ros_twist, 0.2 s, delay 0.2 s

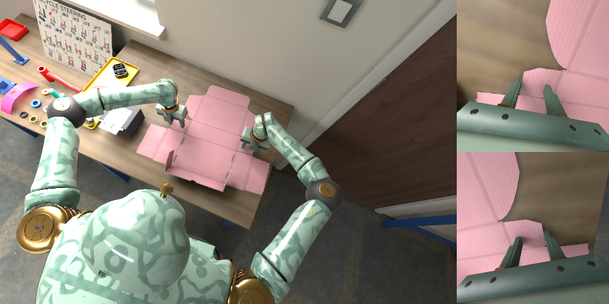R 604 -162 797, -1 7 -100, 0 -100 -7, 44. L 605 169 797, 0 -7 -100, 0 -100 7, 45. Base. Camera 208 -102 1641, 38 2 -93, 30 -95 10

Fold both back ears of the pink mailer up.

right_twist: {linear: {x: -0.001, y: 0.019, z: -0.015}, angular: {x: 0.00, y: 0.00, z: 0.00}}
right_gripper: {position: 0.044}
left_twist: {linear: {x: 0.002, y: -0.023, z: -0.017}, angular: {x: 0.00, y: 0.00, z: 0.00}}
left_gripper: {position: 0.044}
cmd_vel: {linear: {x: 0.000, y: 0.000}, angular: {z: 0.00}}
